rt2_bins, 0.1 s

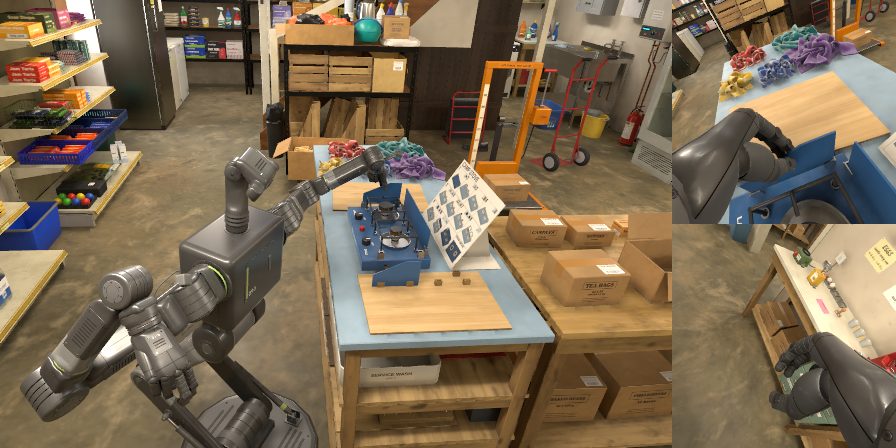R 203 -463 244, 0 0 -100, 94 -34 0, 26, tips 15 26 125, 24 67 125, 6 68 125, -10 40 66, -21 39 60. L 193 807 148, 27 21 -94, 51 -86 -5, 0, tips 15 -39 125, 24 -53 126, 7 -53 126, -10 -41 59, -21 -41 54. Base. Camera 705 -914 962, -34 80 -49, 91 41 3

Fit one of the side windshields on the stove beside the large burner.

0 128 128 128 128 128 128 186 128 128 128 128 128 128 128 128 128 128 128 128 128 128 128 127 127 126 129 127 128 254 128 128 128 128 128 128 128 128 128 128 128 128 128 128 128 128 128 128
